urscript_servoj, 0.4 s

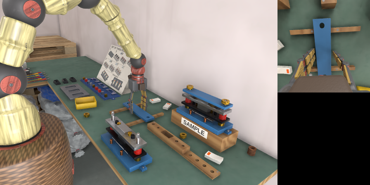R joints -30 25 39 76 0 38 104, 560 312 33, 1 0 -100, -96 -28 -1, 70. Torso joints 301. Base. Camera 248 -696 570, 28 88 -38, 96 -29 2
servoj([-0.5319, 0.4438, 0.6893, 1.3344, 0.0006, 0.6619, 1.8185])
rq_move(120)
set_torso([0.301])
set_base([0.000, 0.000, 0.0000])

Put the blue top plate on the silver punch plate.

servoj([-0.5316, 0.4449, 0.6884, 1.3335, 0.0005, 0.6648, 1.8106])
rq_move(171)
